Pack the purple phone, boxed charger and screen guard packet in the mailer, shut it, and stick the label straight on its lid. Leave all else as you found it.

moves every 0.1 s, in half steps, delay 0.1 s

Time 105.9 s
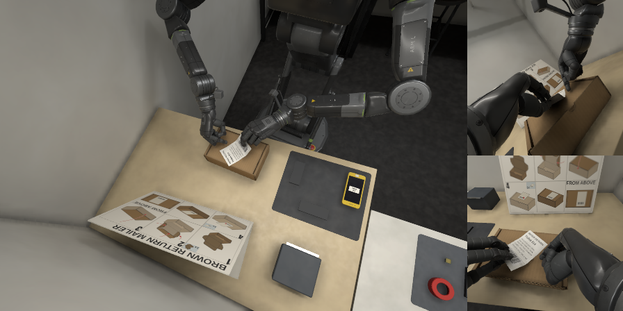C566 R463690348552581473444509418000t521544580i517548624m506544574r490540566l478538560e426625452 L483684343439572466562570535000t515458624i523448625m506447625r490459558l478460553e602645352

L495480495m500509496r500499498l500499498
L493480495
Ri498507502 L493482495e490486490
L495486495
hold
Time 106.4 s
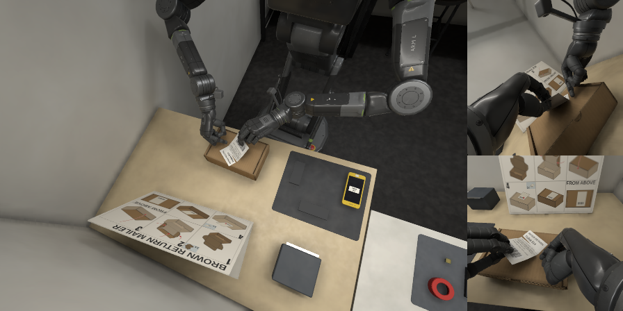C566 R463690348552581473444509418000t521544580i517548624m506544574r490540566l478538560e426625452 L481680342439572465562570535000t515458624i523448624m507448625r490458556l478459551e601643350

hold
Lt501485494i499506498r499499500
L502498500
L502496500
L500490498
L496482497
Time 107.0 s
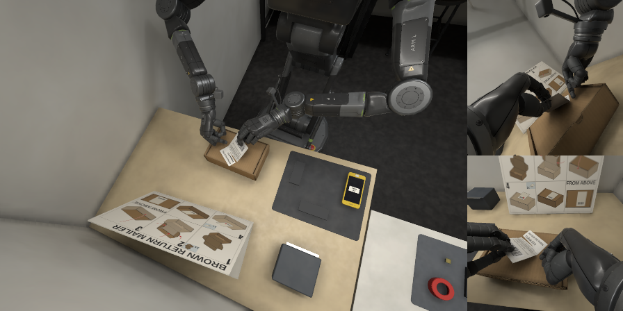C566 R463690348552581473444509418000t521544580i517548624m506544574r490540566l478538560e426625452 L481680342439572465562570536000t515459624i523448625m507448625r490457556l478459551e600642350

L495478497
L495474497
L493472495
L491472494
L489476494
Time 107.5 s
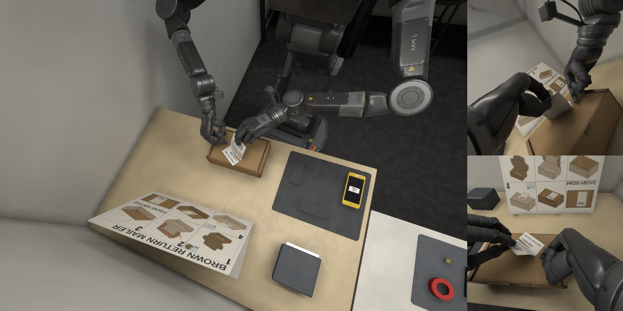C566 R463690348552581473444509418000t521544580i517548625m506544574r490540566l478538560e426625452 L479675340439571465562570536000t515458624i523447625m507448625r489457556l478459551e598640348

L485478493
L482478490
L482482490498500502500
L482480490
L482478490499500504500e484488491
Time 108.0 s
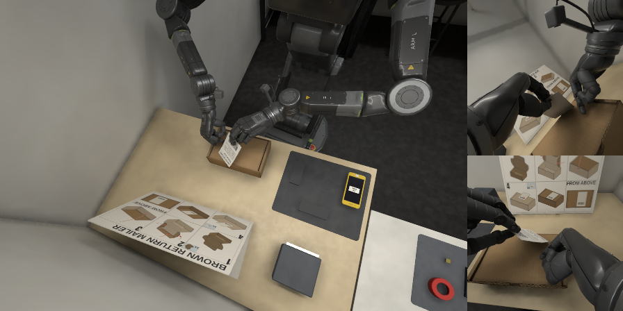C566 R463690348552581473444509418000t521544580i517548625m506544574r490540566l478538560e426625452 L474670338439571465562571535000t516458624i523447625m507448625r489457556l478459551e595638347

Ri499506501 L485474491499500504500e488486489
L489472494497500504500
Ri499505501 L491468496497500504500
Ri499506502 L493470496497500504500
Ri499504502 L496480499
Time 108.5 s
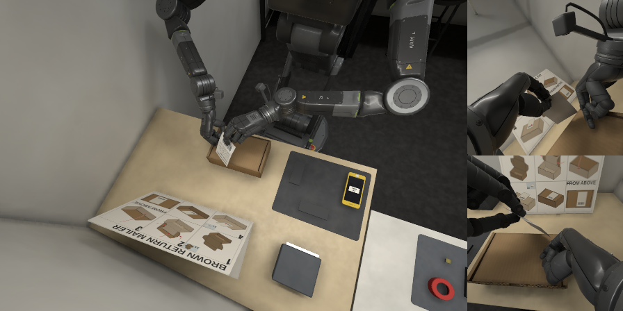C566 R463690348552581473444509418000t521544580i517549624m506544574r490540566l478538560e426625452 L471663336437569464560573534000t516458624i523447625m507448625r489457556l478459551e592635345

Ri499502501 L498490500
Ri499501500
Ri500501500
Ri499500500
R501498506i500501500 L501498504500494502500
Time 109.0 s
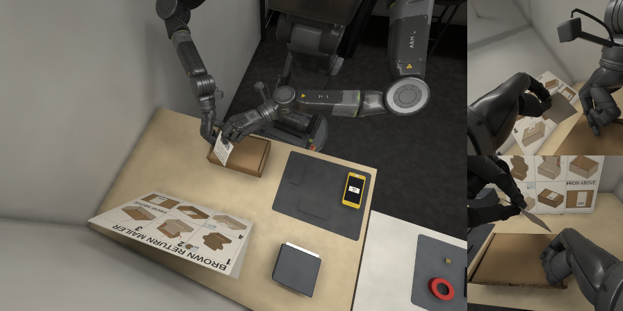C566 R463690348552581473444509418000t521544580i517548624m506544574r490540566l478538560e426625452 L470662335436568463559573534000t516458624i523447625m507448625r489457556l478459551e592635345

R498488508i500499500 L500500508500478502500
R493478507500498500500i500498499e491480504 L499502514498468502500
R485472505498496500500i500497499e487468502 L499502514498464502500
R475474503500492500500e485462501 L500502512498462502500
R467476502502490500500e486458499 L500502510498462502500e447530532
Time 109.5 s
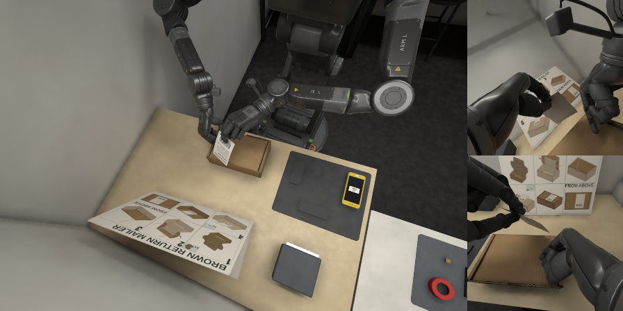C566 R461687349552581473445509417000t521544580i518546623m506544574r490540566l478538560e424622453 L470662337444567452551574543000t516458624i523447625m507448625r489457556l478459551e586641349

R462476498500488500500e487456495 L500502512498462502500e444526536
R460476496500490500500 L500502510498462502500e441524539
R464478489500492502500 L500502510498464502500
R469480482500494502500 L500502510498466502500
R475484473 L500500510498472502500
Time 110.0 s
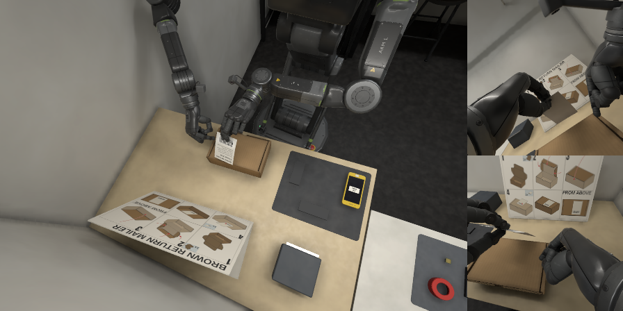C566 R450681347554581479453509412000t521544580i518545623m506544574r490540566l478538560e421611451 L470663339464565433531576557000t516458624i523447625m507448625r489457556l478459551e570648360

R476486469 L500500508498478502500
R483490472 L501500504498484502500
R493494486500500500500 L503500505500490500500
L503500505
L503498505
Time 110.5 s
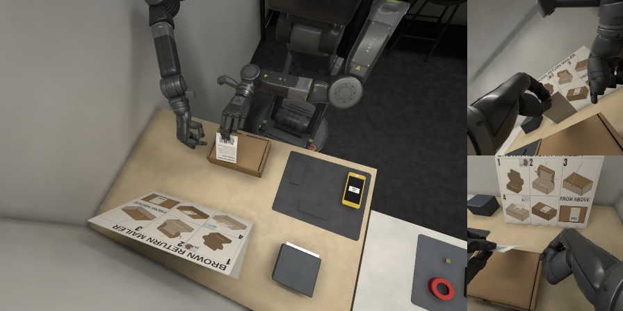C566 R445679342554581479453509412000t521544580i518545623m506544574r490540566l478538560e422611447 L470664340474564428522577560000t516458624i523447625m507448625r489457556l478459551e564650365

hold
L502498502
hold
hold
Lt500486495i499506498m498509495
hold
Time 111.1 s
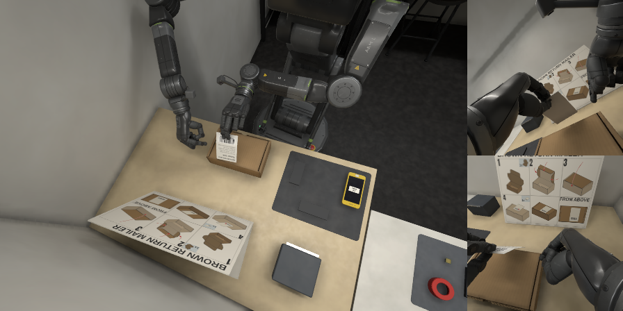C566 R445679342554581479453509412000t521544580i518545623m506544574r490540566l478538560e422611447 L470664340474564428522577560000t515458624i523447625m506449625r489457556l478459551e564650366

hold
L504498501t500486494m500507496
R504496501
hold
hold
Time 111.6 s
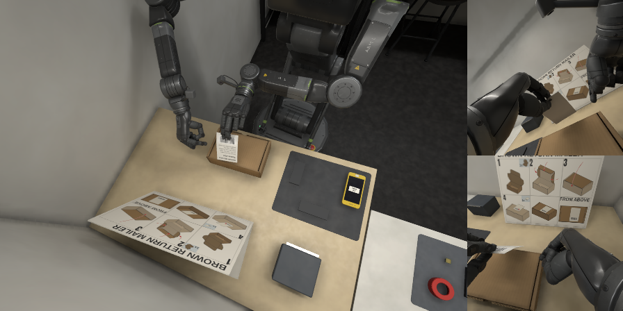C566 R446679342555581479453509412000t521544580i518545623m506544574r490540566l478538560e422611447 L470664340474564428522577560000t515458624i523447625m506449625r489457556l478459551e564650366

hold
L506498499496508499500
L508498500494516499500
L509500498492520498500
L506500499494518499500e525490474
L506500499496512499500
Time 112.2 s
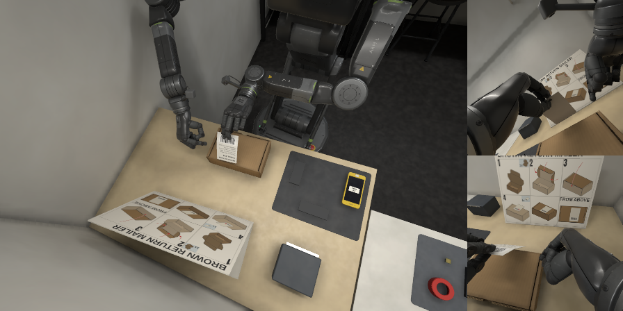C566 R446679342554581479453509412000t521544580i518545623m506544574r490540566l478538560e422611447 L471664340467562428529579554000t515458624i523447625m506449625r489457556l478459551e570649361

hold
hold
L502498500
hold
hold
L504502503500498502500
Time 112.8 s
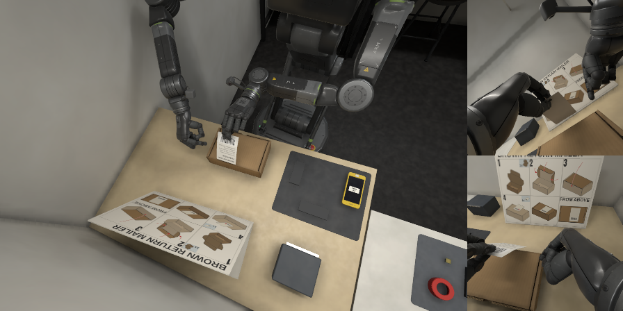C566 R445679342554581479453509412000t521544580i518545623m506544574r490540566l478538560e422611447 L471664340465561429531579553000t515458624i523447625m506449625r489457556l478459551e570649360

L503504505499496504500
L503506507
L503504507499498504500
L503508505
L503510505
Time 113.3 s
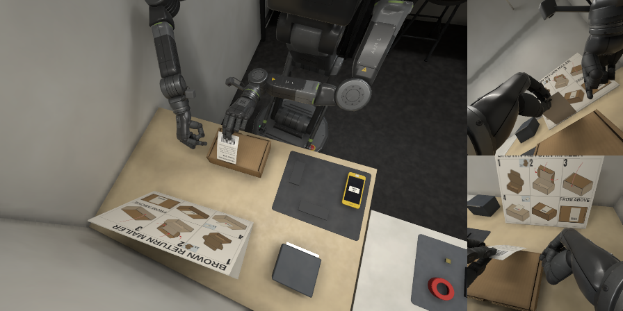C566 R445679342554581479453509412000t521544580i518545623m506544574r490540566l478538560e422611447 L471666341465559428527580553000t515458624i523447625m506449625r489457556l478459551e570650362

L505514505
L505516507
L506520509
L507524514
L509528518
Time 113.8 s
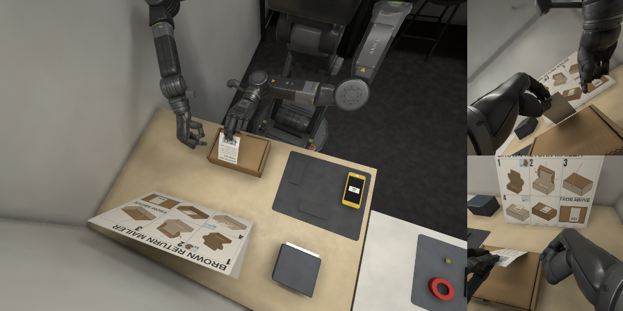C566 R446679342554581479453509412000t521544580i518545623m506544574r490540566l478538560e422611447 L472671343465560428527580553000t515458624i523447625m506449625r489457556l478459551e570653364

L508528520
L508526520
L510526520e500506510
L510524520
L509524518
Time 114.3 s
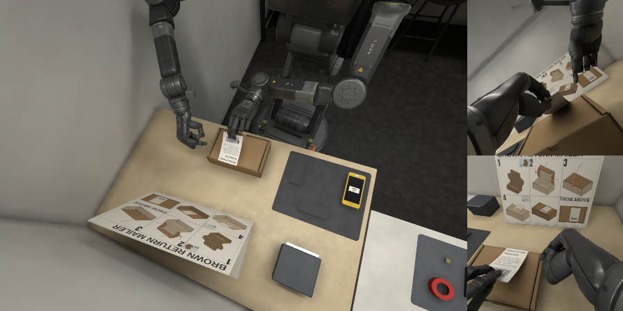C566 R445679342554581479453509412000t521544580i518545623m506544574r490540566l478538560e422611447 L473678348465559428527580553000t515458624i523447625m506449625r489457556l478459551e570655367

L508528520
L509526518
L508514512
hold
Lt500486495i499507497
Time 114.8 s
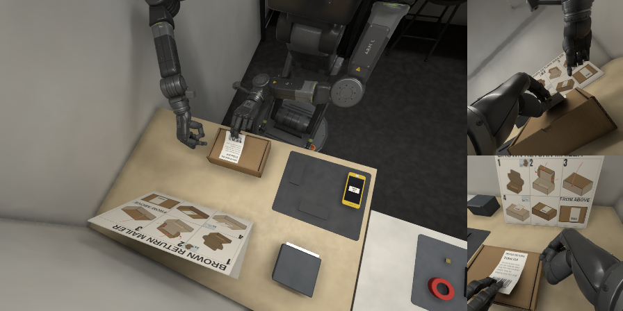C566 R446679342554581479453509412000t521544580i518545623m506544574r490540566l478538560e422611447 L474684352465559428527580553000t515458624i523447625m506449625r489457556l478459551e571657371

hold
hold
R533508488e506498479
R564518474 L502498500
R582524465
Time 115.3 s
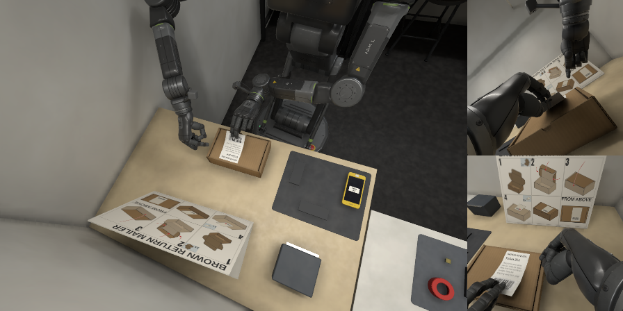C566 R449680340555581479453509412000t521544580i518545623m506544574r490540566l478538560e423611445 L475684352465559428527580553000t515459624i524447625m506449625r489457556l478459551e571657371

R578526467500502500500
R564526474
R549526481
R530524492
R518520502
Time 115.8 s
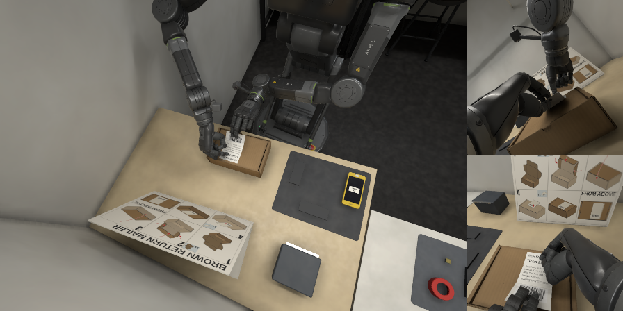C566 R465688333555581479453509412000t521544580i518545623m506544574r490540566l478538560e429617436 L475684351465560428527580553000t515459624i524447625m506449625r489457556l478459551e571658371

R510510510
R511504518
R510500522i500501501
R510500520
R507502516
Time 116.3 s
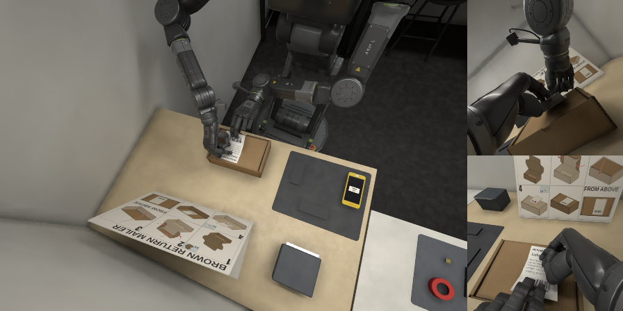C566 R468690336555581479453509412000t521544580i518546624m506544574r490540566l478538560e429621437 L474684352465560428527580553000t515459624i524447625m506449625r489457556l478459551e571658371

R504506509i499502501
Ri499503501
hold
Ri499504501
R504506503
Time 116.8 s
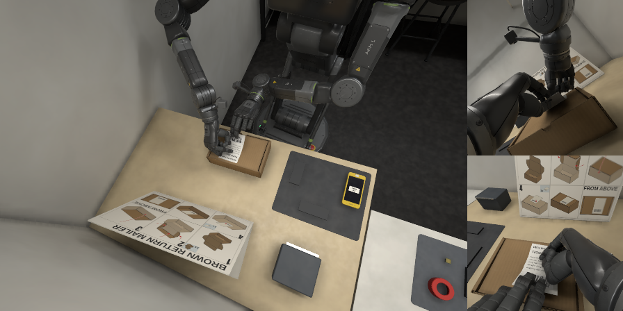C566 R468690338555581478453508412000t521544580i518546624m506544574r490540566l478538560e429622439 L475684352465560428527580553000t515459624i524447625m506449625r489457556l478459551e571657371

Ri499505501e501496496
Ri499505502
hold
hold
Ri499505502 Lt500493498i499503499m500503499
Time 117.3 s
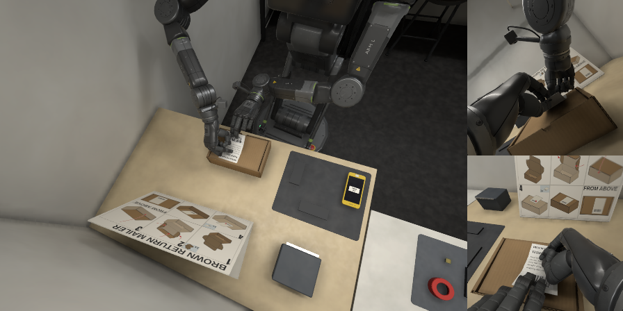C566 R468690338555581478453508412000t521544580i517546624m506544574r490540566l478538560e429621439 L475684352465560428527580553000t515459624i524448625m506449625r489457556l478459551e571657371

Ri499506502 Lt501500500i500501500m500501500
Lt500501500i500499500m500499500
Lt500502500i500498500m500498500
Ri499507502 Lt500502500i500497500m500497500
Lt500503500i500497500m500497500
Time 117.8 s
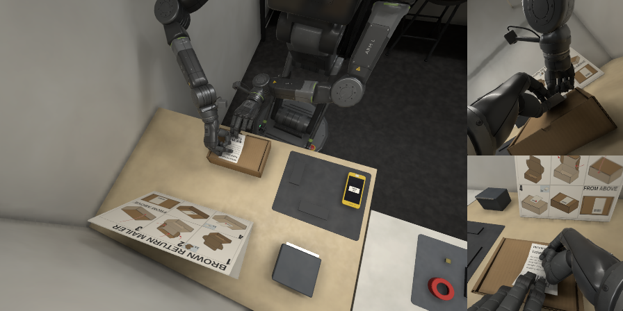C566 R468690338555581478453508412000t521544580i518546624m506544574r490540566l478538560e429621439 L475684352465560428527580553000t515461624i524446625m506447625r489457556l478459551e571657371

Lt500509500i500492500m500491500r500500503l500501503
Lt500510500r500501504
Ri498508502 Lt500510499m500494500r500502507l501502506
Li500498500
Lm500499500r500499503l500500503
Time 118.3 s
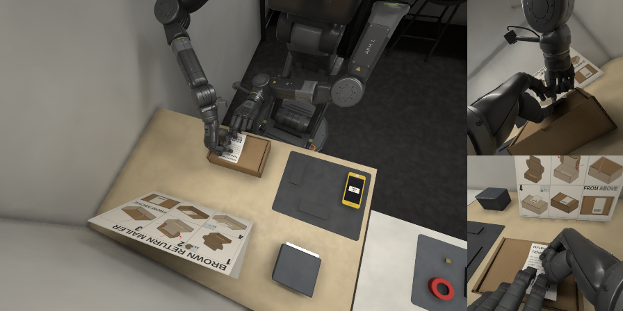C566 R468690338555581478453508412000t521544580i517546624m506544574r490540566l478538560e429621439 L474684351465559428527580553019t516472624i524438625m506437625r490459562l478461556e571657371

Rt501500500 Li500499500r500500502l500500502
Li500498501
Ri498509503 Lt499499501r500501502
Ri498510503 Ll501500501
Lt498498501
Lt499497500
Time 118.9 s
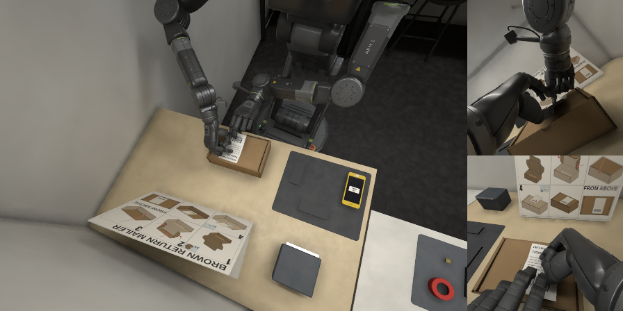C566 R468690338555581478453508412000t521544580i517547624m506544574r490540566l478538560e429621439 L474684352465559428527580553021t515473624i523437626m506437625r490460565l478461559e571657371

hold
Rt500501500 Lt499498500
hold
Lt499499500i501499499
hold
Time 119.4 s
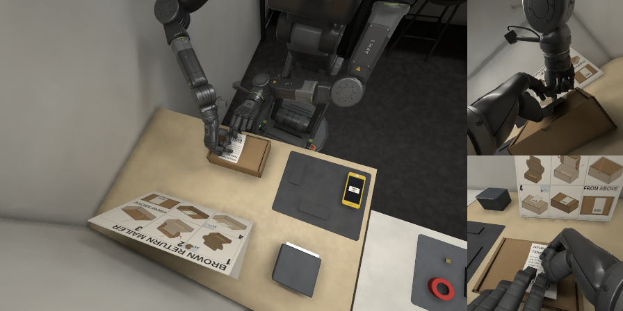C566 R468690338555581478453508412000t521545580i517547624m506544574r490540566l478538560e429621439 L475684352465559428527580553018t515470625i523436626m506437625r490460566l479461559e571657371

hold
Li500499500
Rt500499500 L502500498
Ri498508502
Li500500501
